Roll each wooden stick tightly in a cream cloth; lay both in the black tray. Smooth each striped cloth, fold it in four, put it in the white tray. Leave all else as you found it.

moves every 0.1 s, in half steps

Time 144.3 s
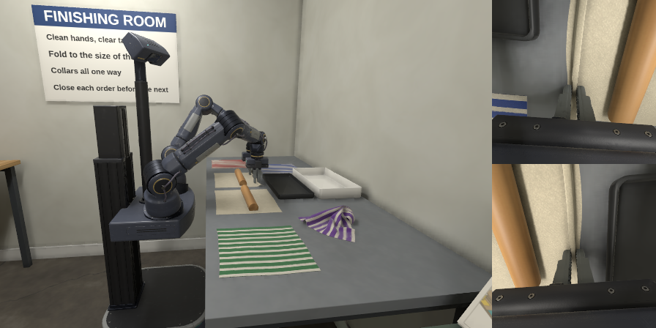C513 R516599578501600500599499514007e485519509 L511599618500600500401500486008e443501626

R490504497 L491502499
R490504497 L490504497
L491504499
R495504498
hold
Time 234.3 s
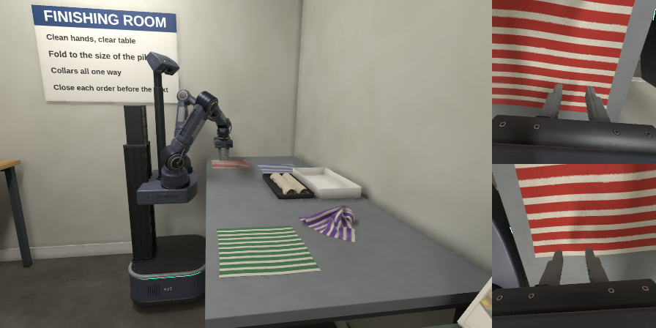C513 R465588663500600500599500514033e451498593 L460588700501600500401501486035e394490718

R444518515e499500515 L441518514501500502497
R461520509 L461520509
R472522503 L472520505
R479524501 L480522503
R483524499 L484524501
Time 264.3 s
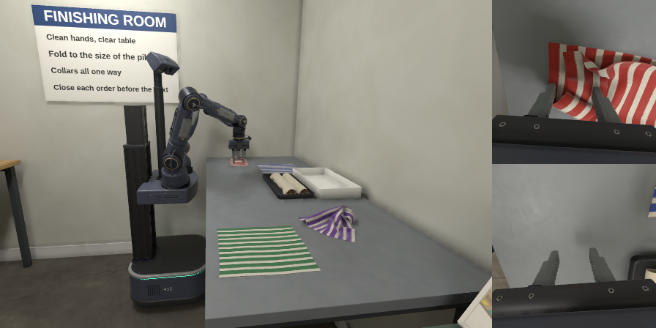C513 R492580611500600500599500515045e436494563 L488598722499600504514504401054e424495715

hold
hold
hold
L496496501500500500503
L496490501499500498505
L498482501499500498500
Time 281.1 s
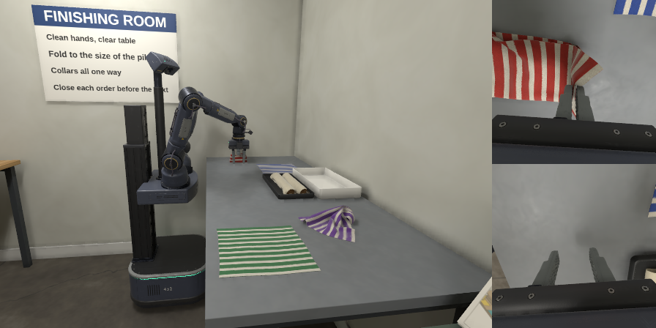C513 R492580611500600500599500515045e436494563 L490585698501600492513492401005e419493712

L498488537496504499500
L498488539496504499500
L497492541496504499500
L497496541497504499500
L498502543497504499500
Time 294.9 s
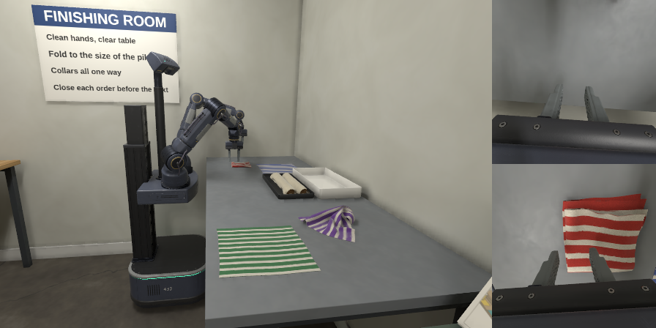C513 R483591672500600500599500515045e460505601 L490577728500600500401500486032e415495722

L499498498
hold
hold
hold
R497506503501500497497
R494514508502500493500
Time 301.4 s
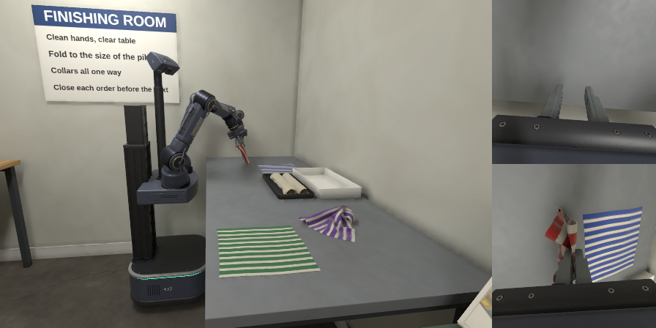C513 R499567674545589506588455513004e447496598 L490577728500600500401500486032e415495722

R503486497
hold
R499500498
hold
hold
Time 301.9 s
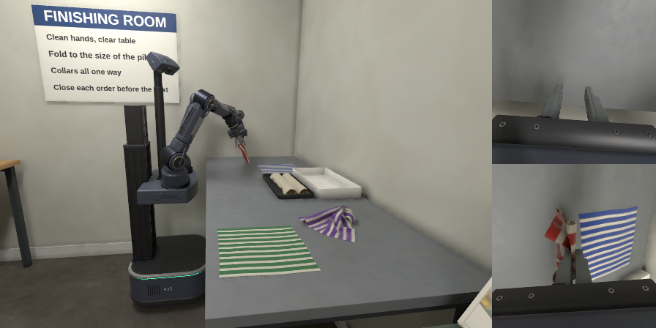C513 R499565673546588507588453513004e447495597 L490577728500600500401500486032e415495722

hold
hold
hold
R497498499500500500495
hold
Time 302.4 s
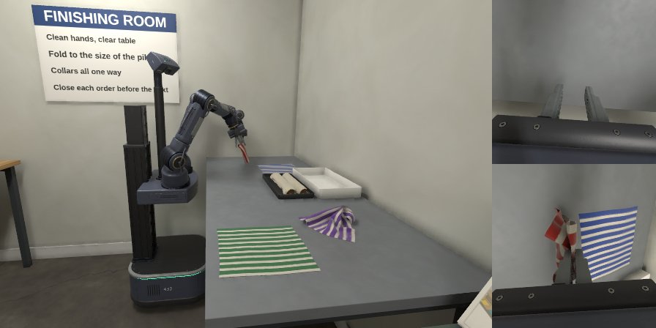C513 R499565673546589507588453513004e447495597 L490577728500600500401500486032e415495722

hold
hold
hold
hold
hold
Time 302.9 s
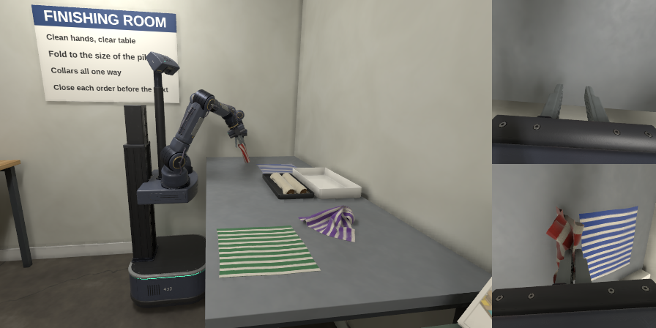C513 R499565673546589507588454513003e447495597 L490577728500600500401500486032e415495722

hold
hold
hold
hold
hold
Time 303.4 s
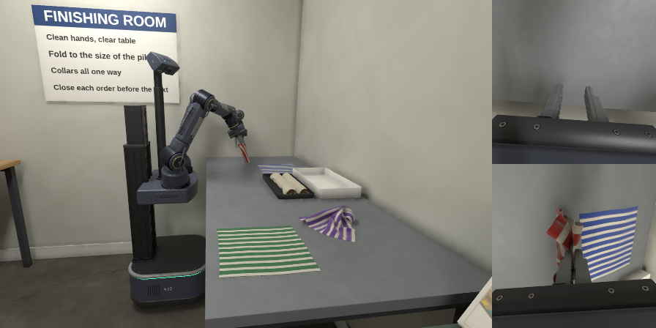C513 R499565673546589507588454513003e447495597 L490577728500600500401500486032e415495722

B501497500
B505486500
B510471500
L501498491 B514460500
B515457499
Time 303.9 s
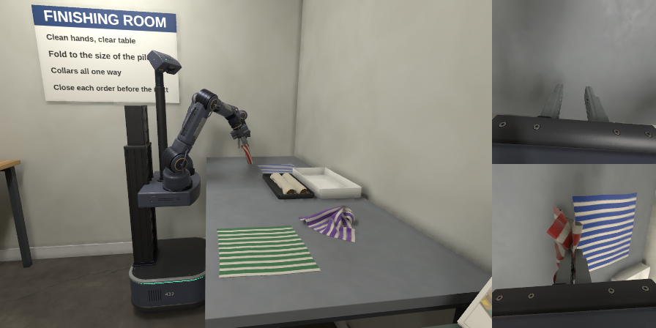C513 R505565663546589507588454513003e452495587 L496577717500600500401500486032e421495711

B513463499
B509475500
hold
hold
hold
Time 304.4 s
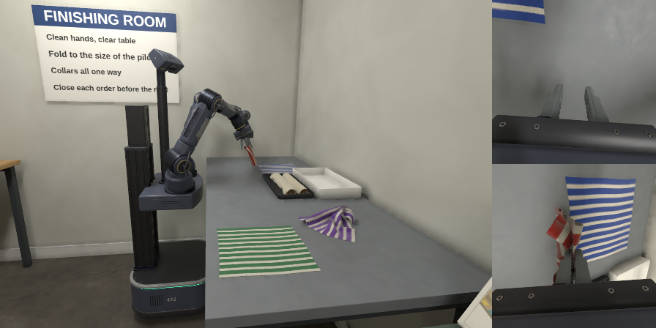C513 R510565653546589507588454513003e457495577 L501577707500600500401500486032e426495701

hold
hold
hold
hold
hold
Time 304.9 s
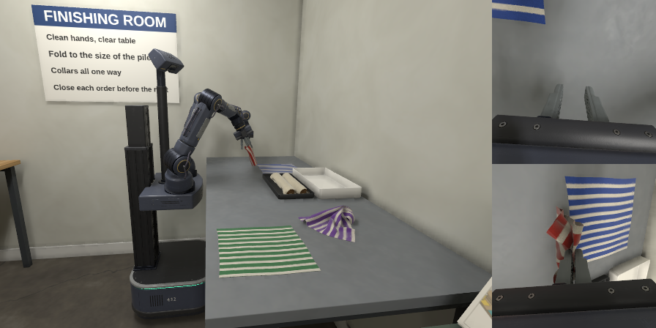C513 R510565653546589507588454513003e457495577 L501577707500600500401500486032e426495701

R511492488499500498507
R523484475501500496500
R535476465
R540474461501500496500
R548470456500500494500
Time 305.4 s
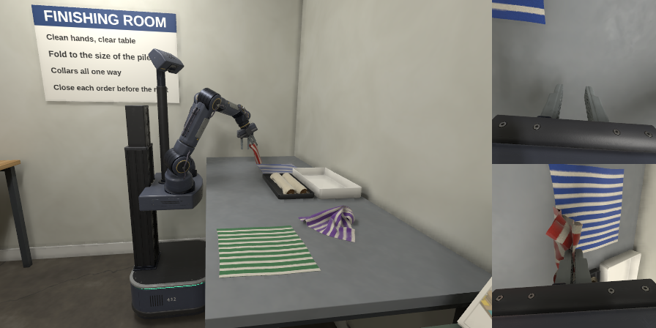C513 R518560645549587507586451513003e457495572 L501577707500600500401500486032e426495701

R550470454502500493500
R555470450502500493500
R557472449502500493500
R557478451500500494500
R557482451499500492500
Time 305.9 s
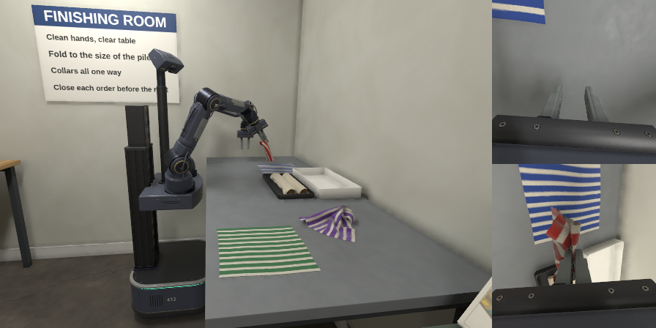C513 R534554632554584508583446512003e457495565 L501577707500600500401500486032e426495701

R556488453501500491500
R558494453502500493500
R560498452502500493500
R565498448502502493500
R565498450502502493500
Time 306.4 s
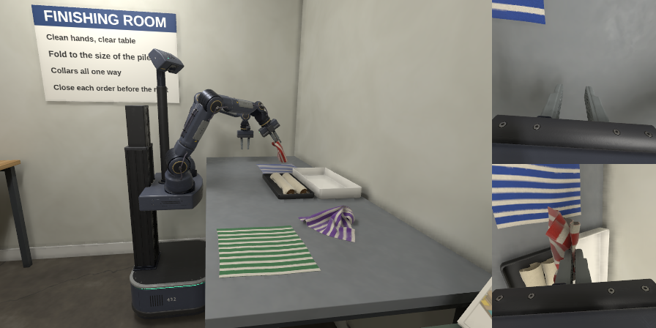C513 R551553619559581509580441511003e460497560 L501577707500600500401500486032e426495701

R567498450501500491500
R569498449501500491500
R568498451502500493500
R567498456500500494500
R565498461500500494500
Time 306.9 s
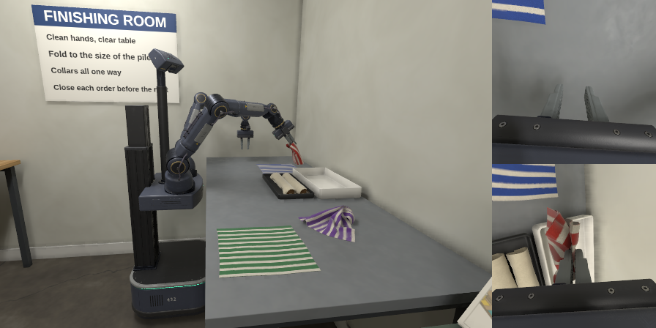C513 R569553607563577509576436511003e467502557 L501577707500600500401500486032e426495701

R559498467502500493500
R554500473502500493500
R550502481500500494500
R546504486500500494500
R545510491
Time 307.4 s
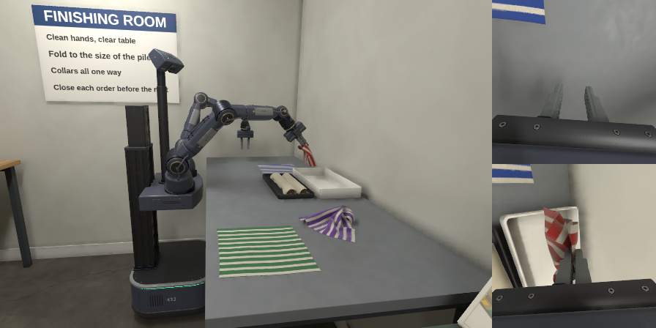C513 R584554601567574510573432511003e475509558 L501577707500600500401500486032e426495701

R545516491501500496500
R544522491501500496500
R542522492501500496500
R536522494501500496500
R530522496501500496500
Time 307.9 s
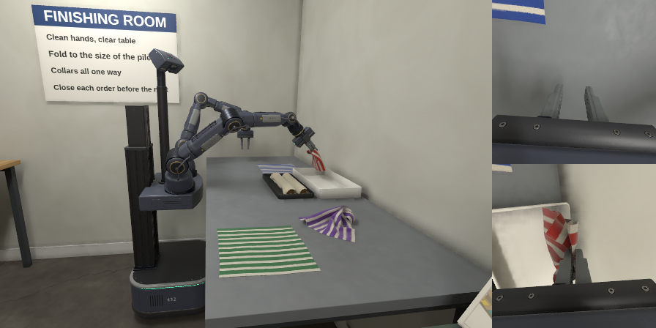C513 R597560599569571510571430511003e483518561 L501577707500600500401500486032e426495701

R526518495
R520512495
R509506497
hold
hold
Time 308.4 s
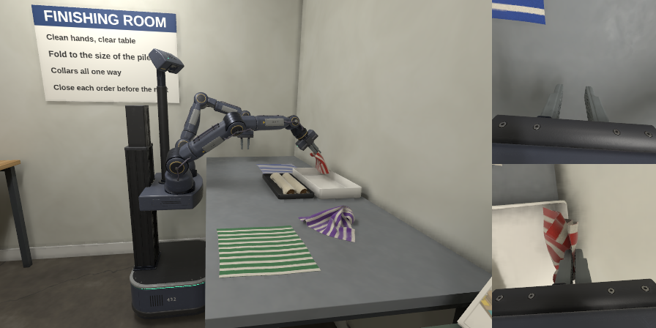C513 R601563598570571510570429510003e487522563 L501577707500600500401500486032e426495701

hold
hold
hold
hold
hold
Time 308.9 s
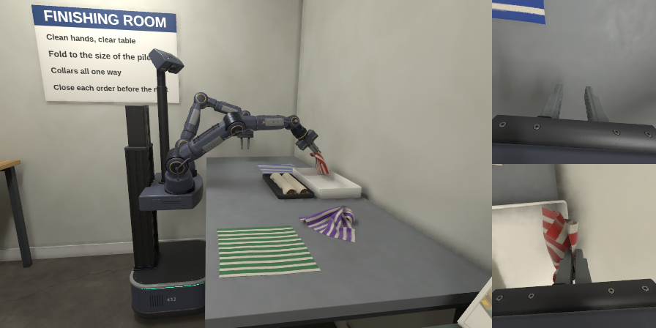C513 R601563598570571510570429510003e487522563 L501577707500600500401500486032e426495701

hold
hold
R500498500
R506502500501500497500
R515508501501500496500
R523512499502500493500
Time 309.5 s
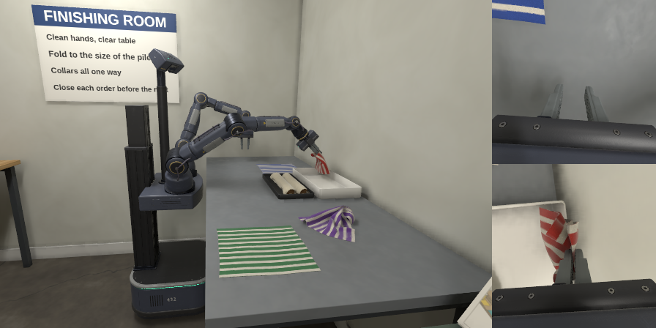C513 R603564598571570510569428510003e488524563 L501577707500600500401500486032e426495701

R523516500502500493500
R516518499500500494500
R508522497
R497526497501500502500
R488532496500500506500
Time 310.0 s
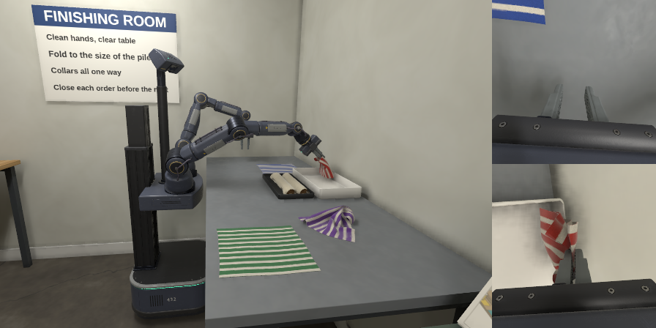C513 R607569598573567511567426510003e490527564 L501577707500600500401500486032e426495701

R482532496498500507500
R480532496499500509500
R475528496498500513500
R471528495499500515500
R469528496499500515500
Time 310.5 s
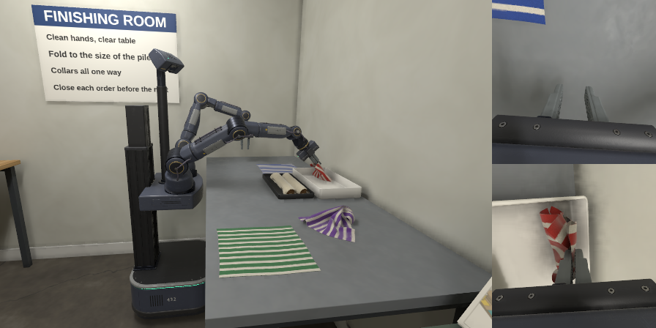C513 R601579597565575510574434511003e490527562 L501577707500600500401500486032e426495701

R471528495497500516500e504508492
R471528495498500518500
R469530496498500518500
R469530496498500518500
R471526495498500518500
